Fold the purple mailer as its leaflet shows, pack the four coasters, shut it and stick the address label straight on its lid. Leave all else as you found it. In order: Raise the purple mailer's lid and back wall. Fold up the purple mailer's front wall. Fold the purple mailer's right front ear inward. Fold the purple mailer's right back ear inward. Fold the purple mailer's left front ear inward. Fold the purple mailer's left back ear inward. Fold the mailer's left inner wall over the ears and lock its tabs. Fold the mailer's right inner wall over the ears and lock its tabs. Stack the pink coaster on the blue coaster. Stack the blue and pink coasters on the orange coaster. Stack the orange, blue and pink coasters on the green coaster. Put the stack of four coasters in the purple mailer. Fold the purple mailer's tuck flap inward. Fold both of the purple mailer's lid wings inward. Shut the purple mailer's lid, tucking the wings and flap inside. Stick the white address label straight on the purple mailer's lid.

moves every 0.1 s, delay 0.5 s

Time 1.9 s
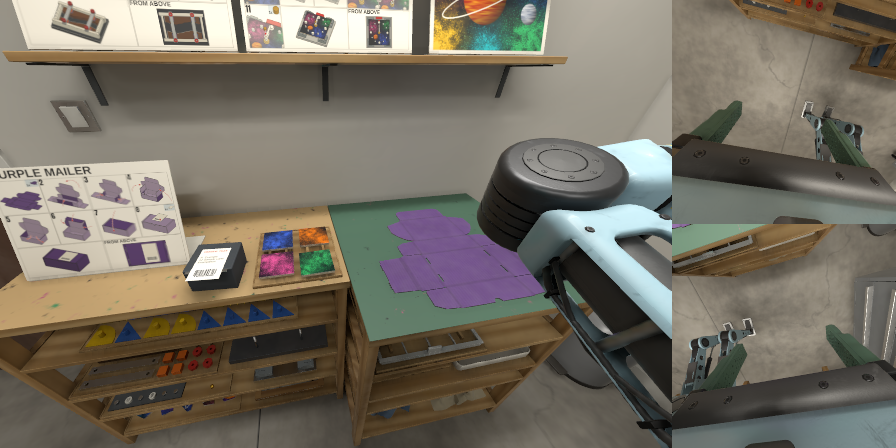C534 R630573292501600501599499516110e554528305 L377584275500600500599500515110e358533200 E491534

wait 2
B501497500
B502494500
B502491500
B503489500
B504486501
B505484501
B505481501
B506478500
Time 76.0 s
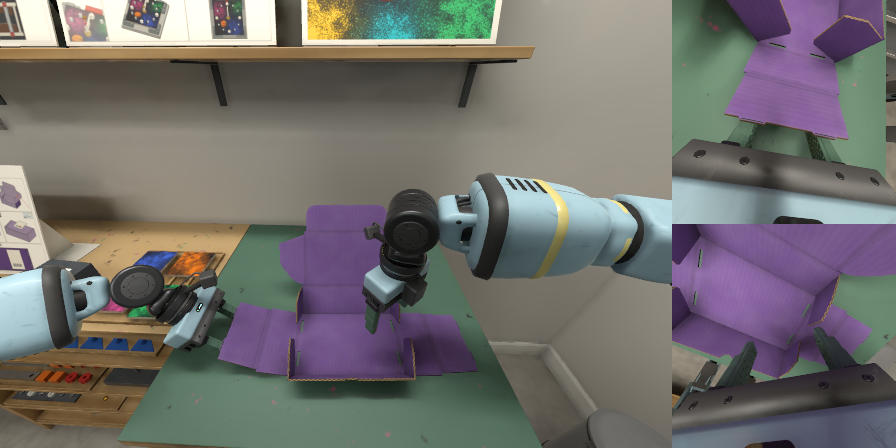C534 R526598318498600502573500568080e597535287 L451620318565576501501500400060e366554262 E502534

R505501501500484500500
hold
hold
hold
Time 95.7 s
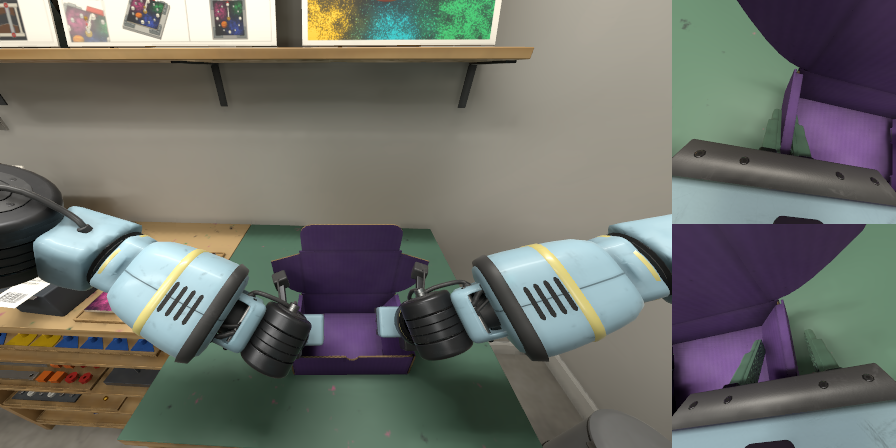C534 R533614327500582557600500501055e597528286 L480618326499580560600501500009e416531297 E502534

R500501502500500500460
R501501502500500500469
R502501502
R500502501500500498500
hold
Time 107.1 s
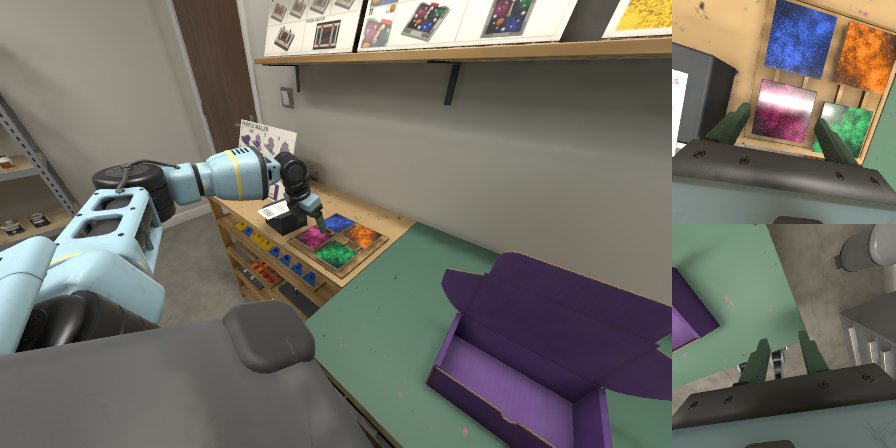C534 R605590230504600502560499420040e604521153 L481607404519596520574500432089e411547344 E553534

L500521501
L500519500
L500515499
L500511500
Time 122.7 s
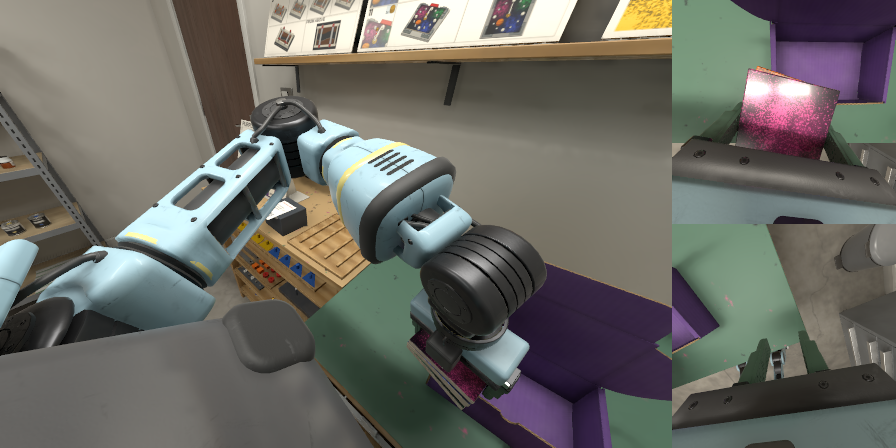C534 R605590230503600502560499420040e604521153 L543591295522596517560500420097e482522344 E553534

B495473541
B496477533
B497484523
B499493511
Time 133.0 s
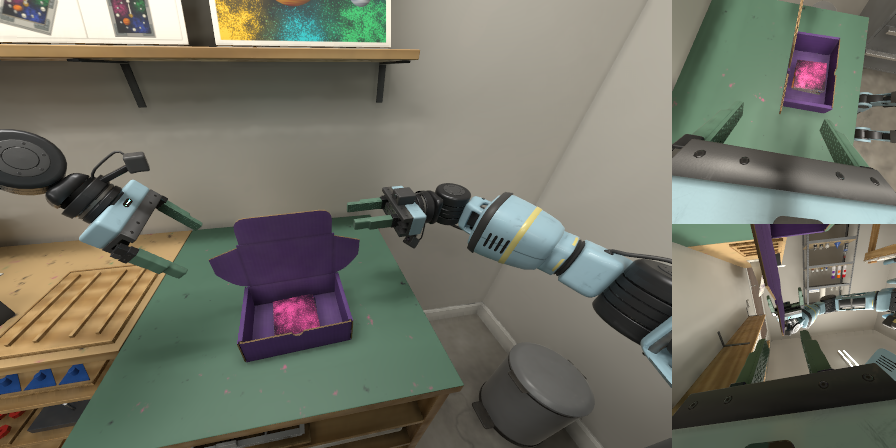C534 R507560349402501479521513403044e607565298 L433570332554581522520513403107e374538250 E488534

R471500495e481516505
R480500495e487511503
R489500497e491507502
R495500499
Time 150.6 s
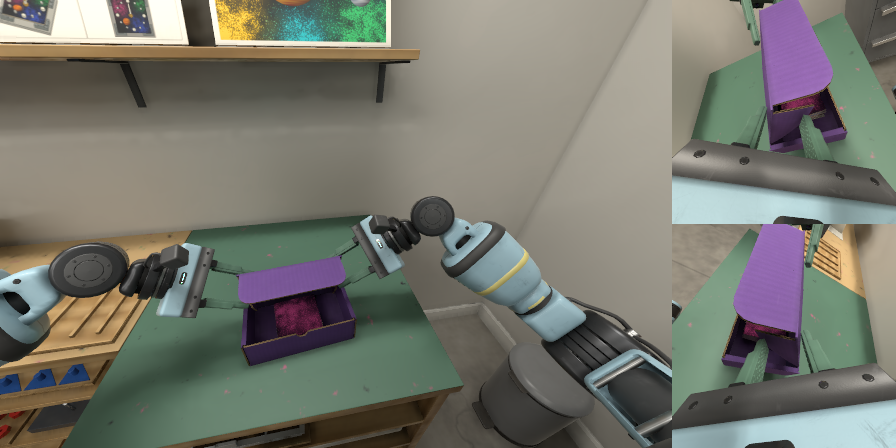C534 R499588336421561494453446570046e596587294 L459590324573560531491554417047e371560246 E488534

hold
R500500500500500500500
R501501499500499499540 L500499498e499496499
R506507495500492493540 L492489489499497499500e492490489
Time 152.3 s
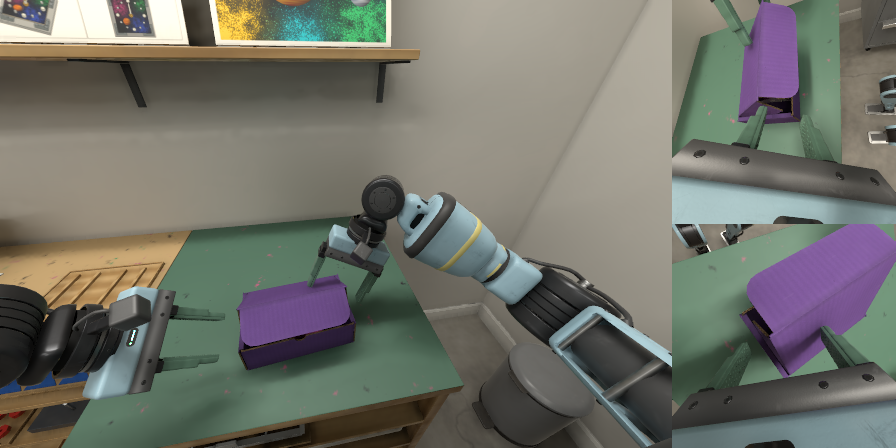C534 R500595330462591483408462504096e583575305 L454588299555572542509545411046e363553230 E488534

L546498518494490495500e540503551
L547498519494491496500e542502547
L547498519494491496500e544502542
L544498519495492496500e544501535
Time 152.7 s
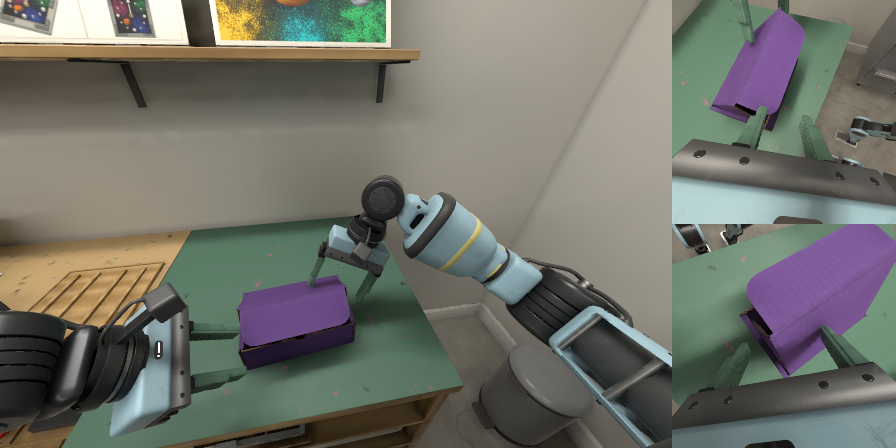C534 R499595330462591483408462504096e583575305 L466587294550574545543524413046e367553241 E488534

L527499512497495498500e527501520
hold
L499499500
hold
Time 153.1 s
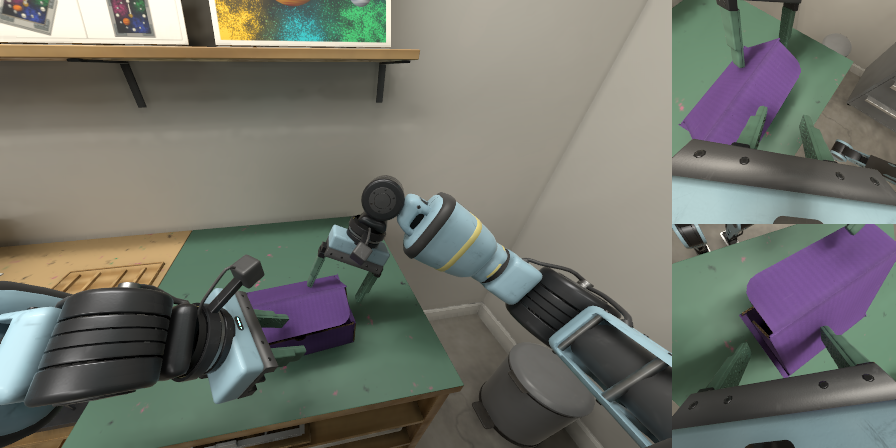C534 R499595330462591483408462504096e583575305 L485587301548575545557511419046e384554262 E488534

R500500499 L500502498500500500460
R500500495 L500511492500501500460
R501500491 L498520489500501500460
R501500493 L495519503501500500471
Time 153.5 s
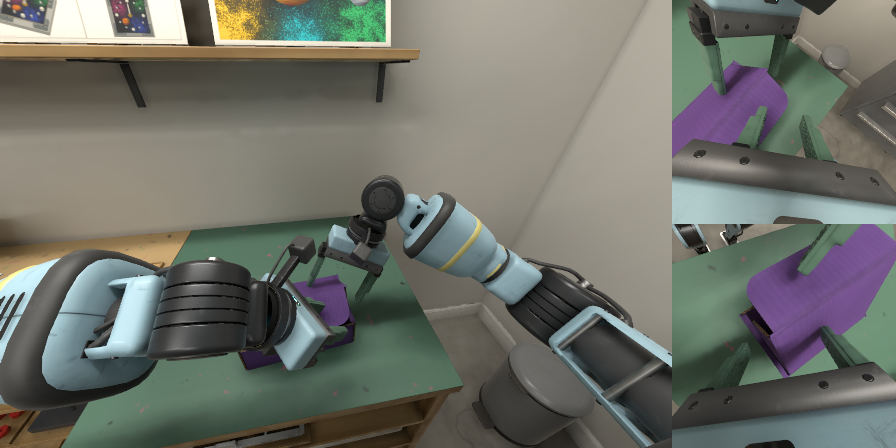C534 R499595330461591483408462504096e583575305 L498586306547576545564506423046e396554272 E488534

R500500497 L493513520
R499500500500500500500 L493509524
L493506520
L492504516500500500500
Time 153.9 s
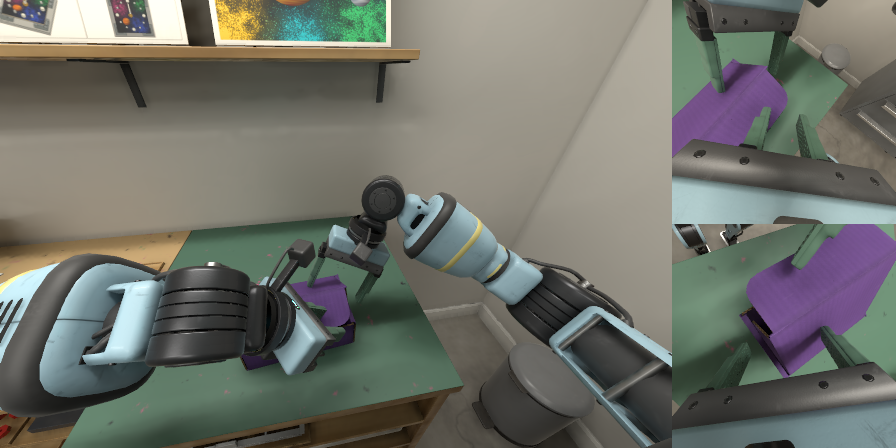C534 R499595329462591483408462504096e583575304 L498588305547576545564506423029e396555271 E488534

R500501499 L491502514
L490501511
R500502499501499499500 L491501508e495496497
R501505497506499501500 L495504503
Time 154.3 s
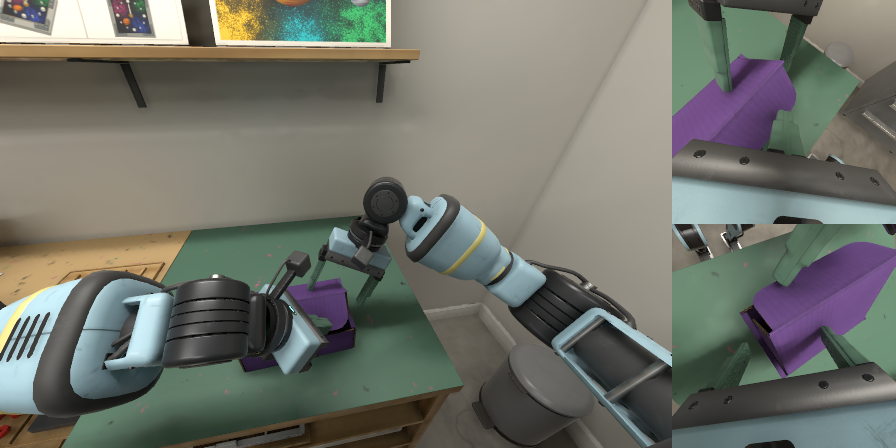C534 R500595327462591484408462504096e584576304 L496594309547576545564506423000e394560270 E488534

R501510496511500502500 L497508498
R502513496514500503500 L499511495
R502514496514499503500 L500511495
R502511497509499501500 L499507498
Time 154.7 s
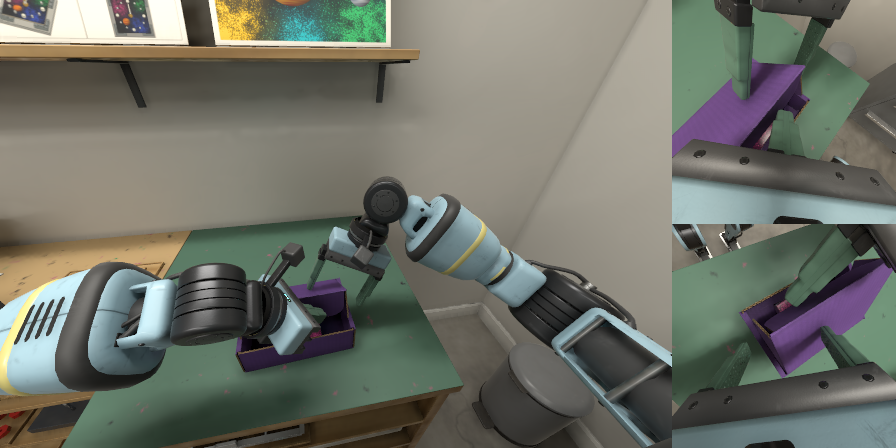C534 R500594327461591484408461504097e584576304 L492596315548576544563506422000e392560269 E488534

L499502501
hold
hold
R500507495501501499500 L499498499
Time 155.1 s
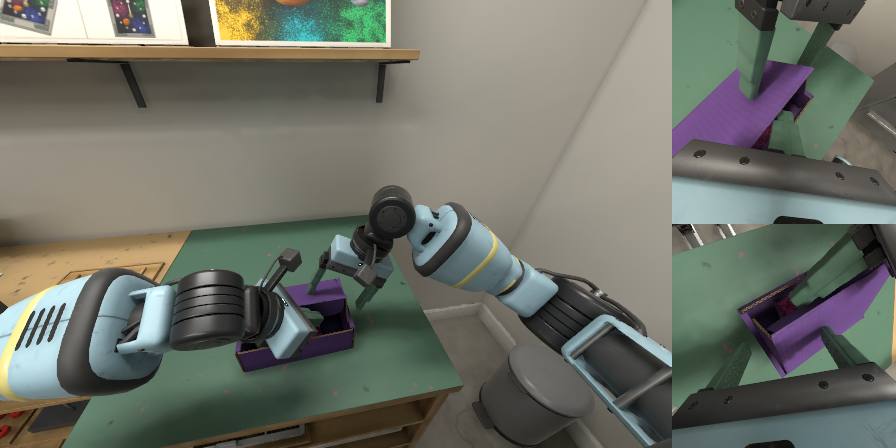C534 R499597327459591494409458500097e589578302 L491598315548576544563506422000e391561268 E488534

R499510492503503499500 L500498495
R499513492505501499500 L500495489
R499514494507498500500 L497490484
R500515497508497500500 L488481479
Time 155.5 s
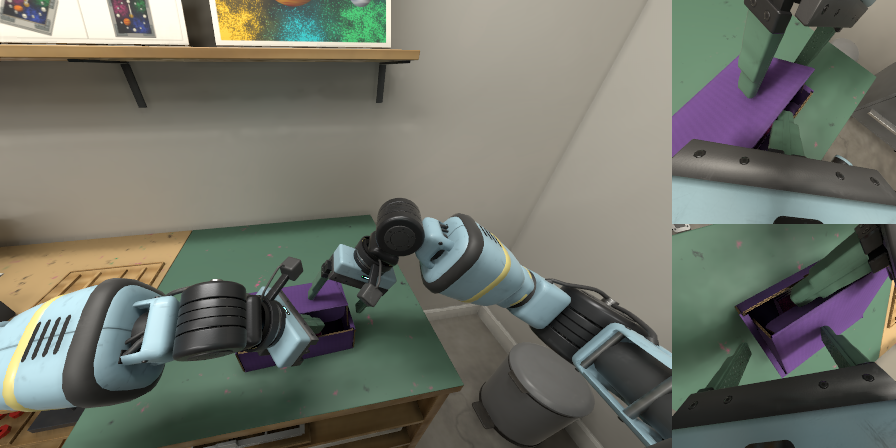C534 R500599326455589505411456496097e592580300 L492601314548576544563506422000e392563268 E488534

R500514498508496501500 L477474475
R500512499508496501500 L467472473e467479473
R501513499507496501500 L464475475e466479468
R500511500507497501500 L476484484
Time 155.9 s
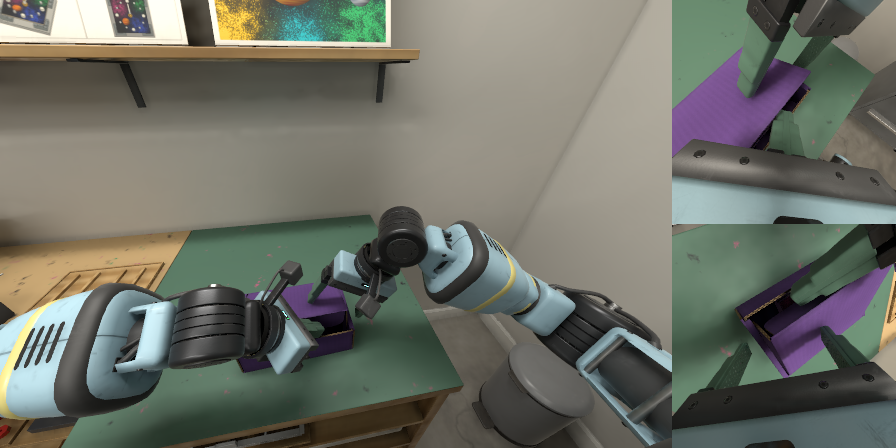C534 R499601324454588510411455497097e593582299 L492601311547576544563506423000e391563267 E488534

R500508501507499501500 L492495493
hold
R501503501
hold
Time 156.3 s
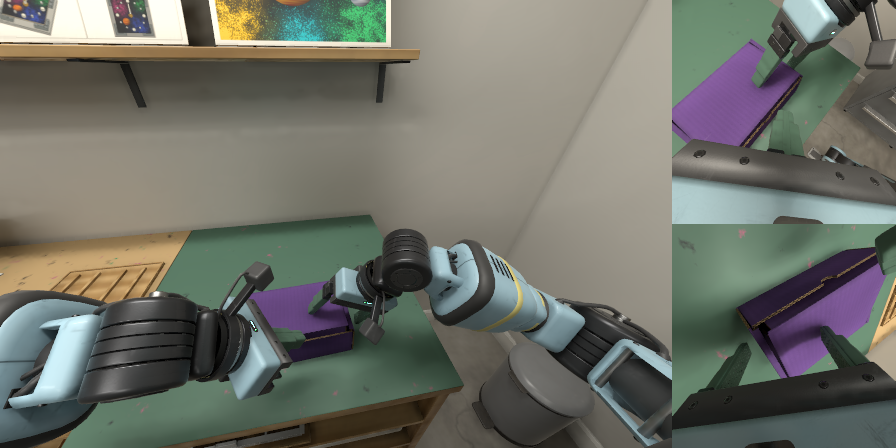C534 R499606324452586519412453488096e596585296 L483591301547576545564506423000e382557260 E488534

hold
R510483494498500499460 L487501509505499506540
R519466488495502498460 L474501516510499512540
R523463488493507499460 L469501518512498514540
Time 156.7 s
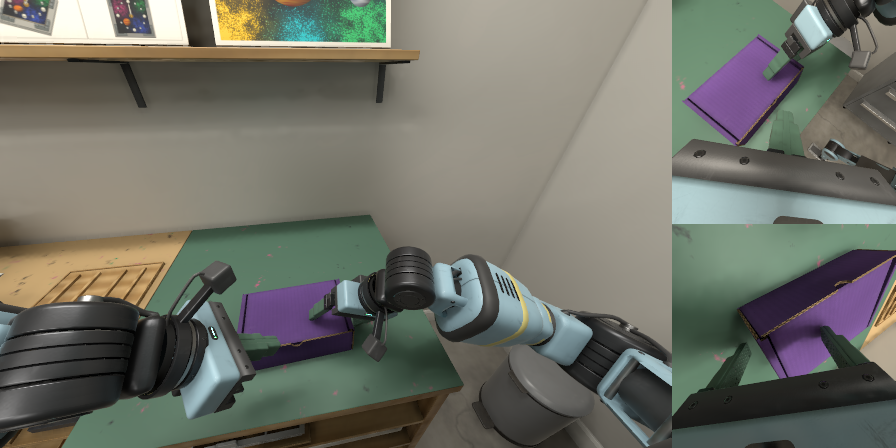C534 R499609324450583525414453482097e599587293 L477587297547576545563506423000e376554254 E488534

R524472490491512499461 L469501518513498514526
R526482492490518500500 L469501519513498514500
R526490493488523500500 L469501519512498514500
R526495493487525500500 L469500519512498514500
R526495493488526500500 L469500518513498514500e494497490
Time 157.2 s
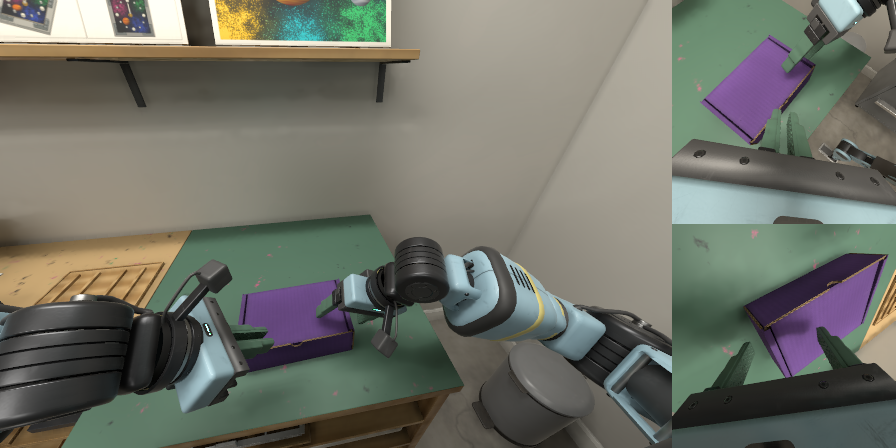C534 R503602321451584523413453484079e601583294 L471588300540576551563517424018e375553252 E488534

R526496493488526500500 L469500517513498514500
R526495493487526500500 L469499516512498515500
R525495493487525500500 L468500512512498514500
R525495492487525500500 L466500508513498514500
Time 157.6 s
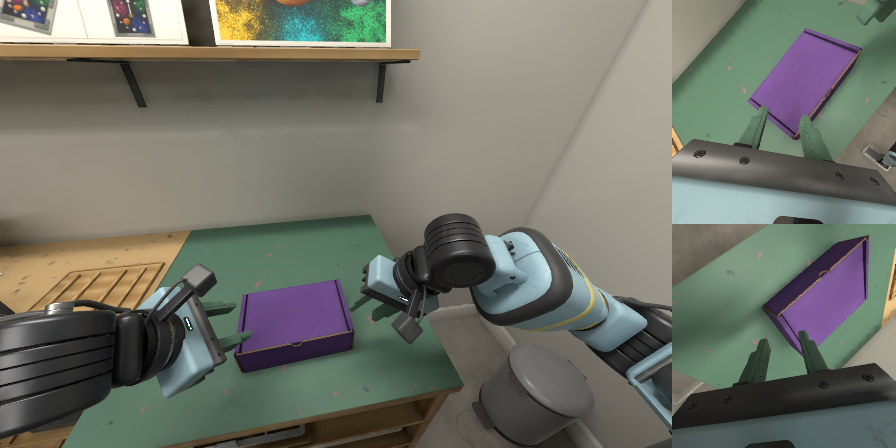C534 R514594317456587522413453513040e607578293 L458588308523572565558543431044e372552248 E488534

R525496491488526500500 L465499502513498514500
R526495492488526500500e517488490 L465498498512498514500
R526495492487526500500 L465498497512498514500
R525495492487526500500 L465499497512498514500e492504474
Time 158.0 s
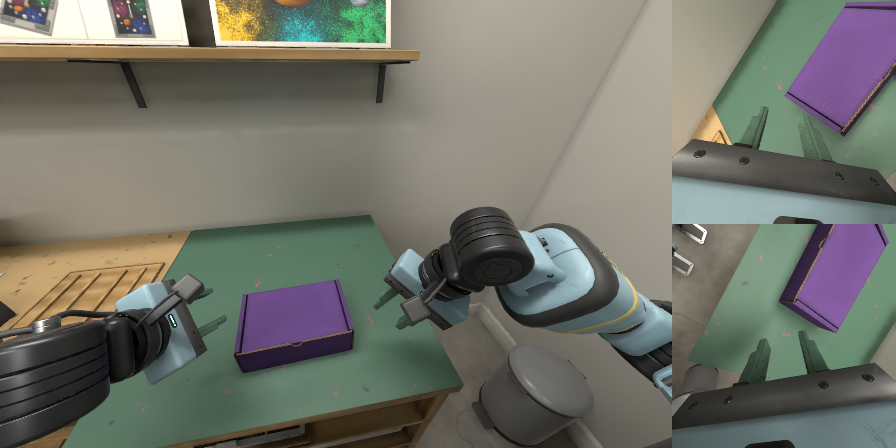C534 R525592314464591521426459554040e613576290 L444588316507562578548567443044e369552244 E488534

R525495492487525500500 L465499498512498514500e492502474
R526495491488525500500 L465499499512498513500e493502474
R527496490488525500500 L466499502510498510500
R530496490488525500500 L465499505508498509500
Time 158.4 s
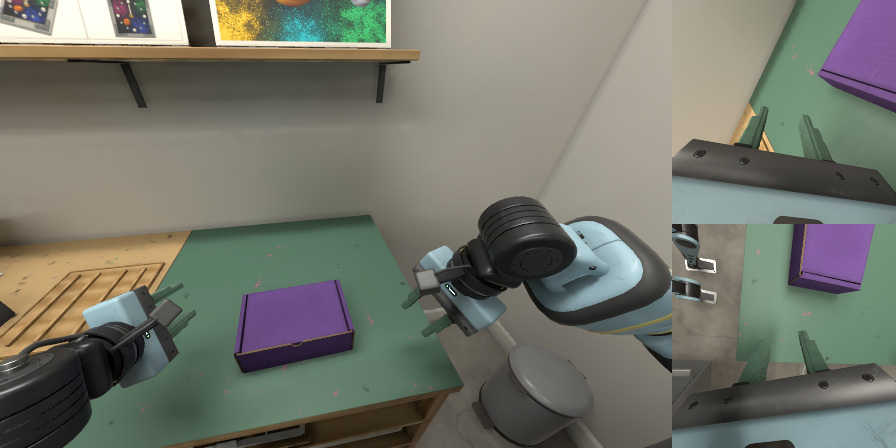C534 R537590311471594517454471584040e620572286 L429588317494546588533584458044e364555234 E488534

R537497489488525500500 L466500507507499508500
R540498487489522500500 L468500507506499507500
R526499491493514500500 L480499505
R509500497 L493500502501500501500
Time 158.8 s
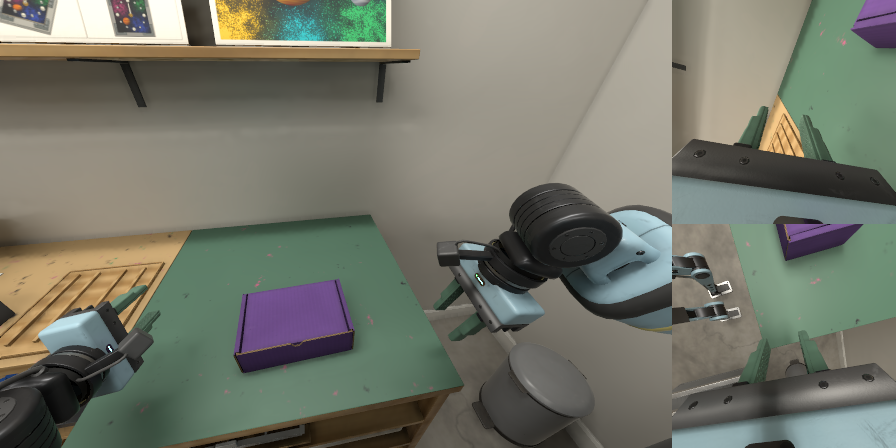C534 R548587307476597509490488599040e627567279 L414587316484528595515596475044e360556222 E488534

L499501501
hold
B500500499
B500501492
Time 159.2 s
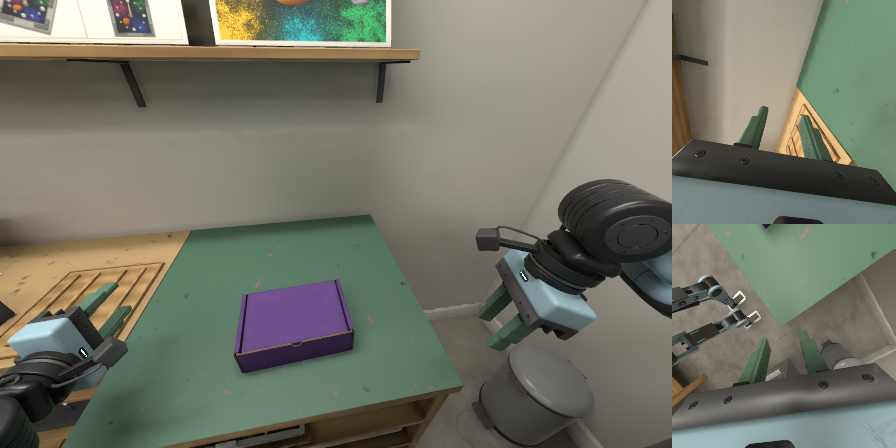C534 R563586302477597501526505596040e639558265 L400587319480515597504599486044e359556214 E488534

B500502478
B500503463
B500505450
B499506439
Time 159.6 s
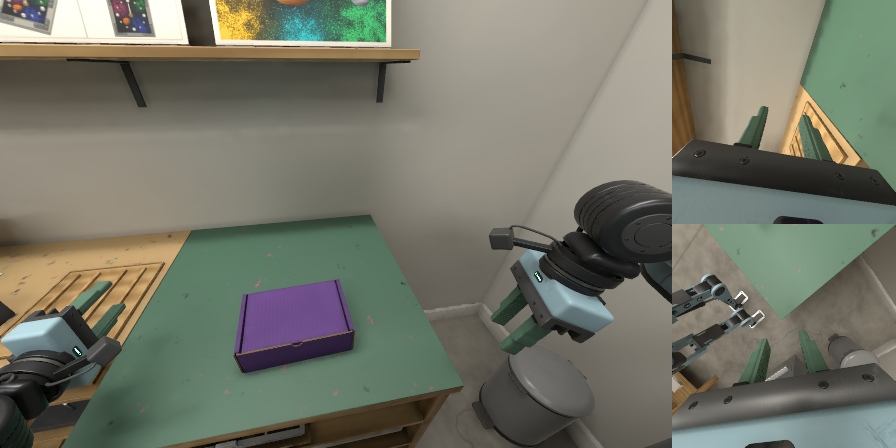C534 R565586301477597500531508595040e640555262 L398587320479514597503599487044e359556213 E488534

B499506432
B500507429
B500507430
B500506434
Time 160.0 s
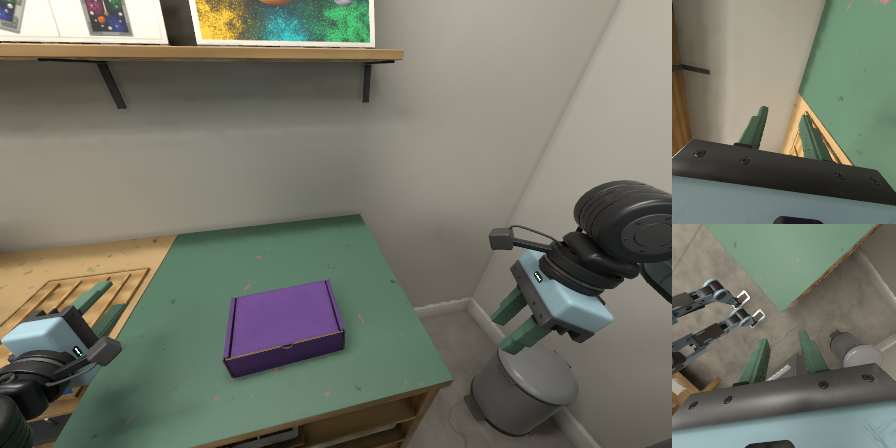C534 R565586301477597500530507595040e640556262 L398587320480514597503599487044e359556213 E488534

B500505442
B500504453
B499503467
B499502482
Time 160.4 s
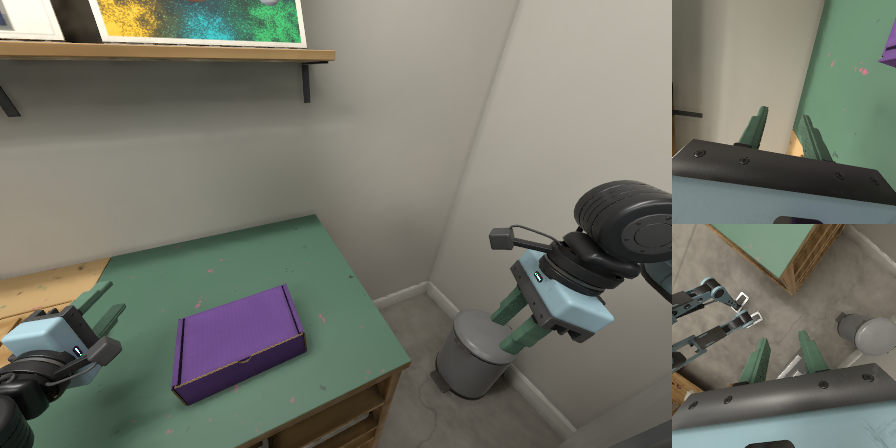C534 R565586301477597500530507595040e641556259 L398587320479514597503599487044e359556217 E488534

hold
hold
hold
hold
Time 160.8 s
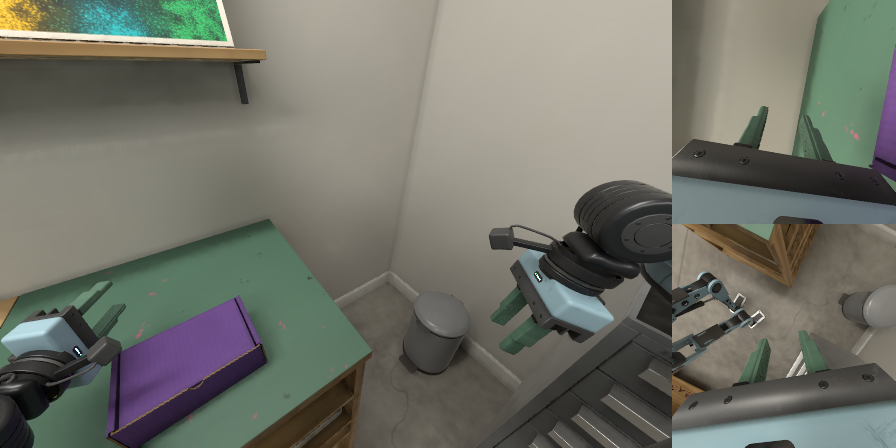C534 R565586301477597500530507595040e640555262 L398587320479514597503599487044e359556213 E488534

hold
L486500482500499500500
L472501464499497500500
L467500455499496500500
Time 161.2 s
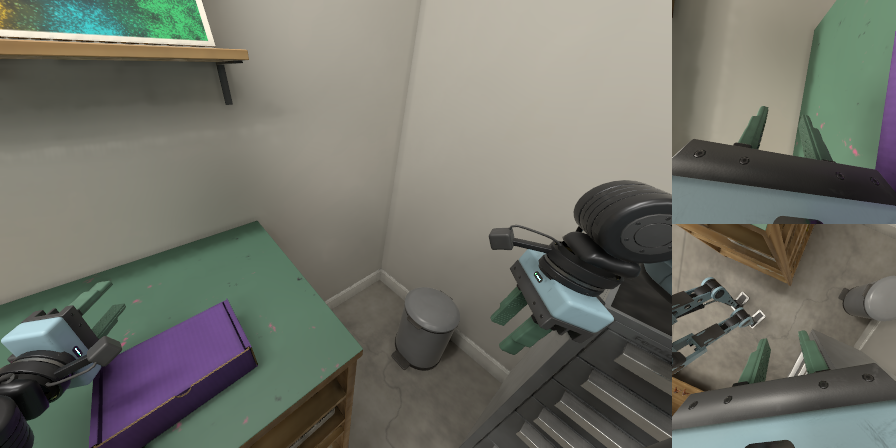C534 R565586301477597500530507595040e640556262 L398587320479514597503599487044e359556213 E488534

L468500456500497500500
L468501457500497499500
L467502457499496499500
L467501457499496500500e517485446
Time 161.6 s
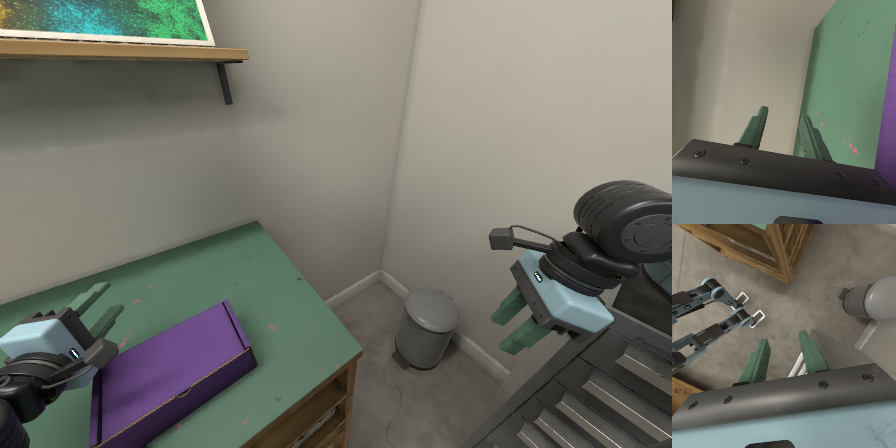C534 R565586301477597500530508595040e640556262 L396587317479514597503599486044e358555209 E488534

L467500457499497500500
L467500457500497500500
L467501457499496500500
L467501457499496500500
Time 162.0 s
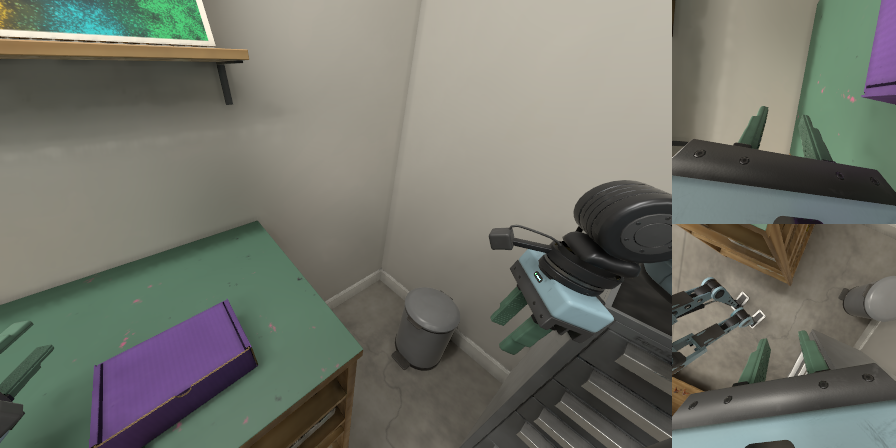C534 R565586301477597500530507595040e640556262 L382587298474515595504599486044e359549184 E488534

L467500457500497500500
L467501457500497500500
L469501459499496499500e537516463
L477501470e530519472
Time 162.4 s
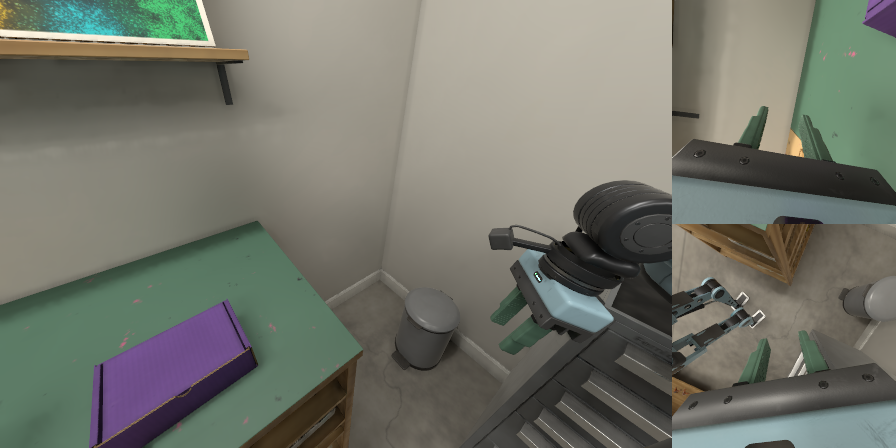C534 R565586301477597500530507595040e640556262 L367587279469516594505599485044e368542161 E488534

L486500482500499500500
L490500487500499500500
L491500488
L490500488500499500500e513515492
